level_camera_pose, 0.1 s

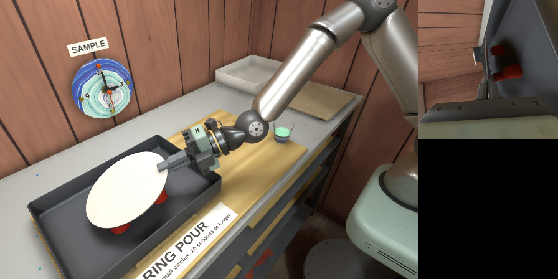R -113 380 394, -91 31 -26, 30 95 9, 2. Camera 490, -1 61 80, 100 2 0
R472595348409531474530595509002

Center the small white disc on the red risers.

R472597348408530474529595509000
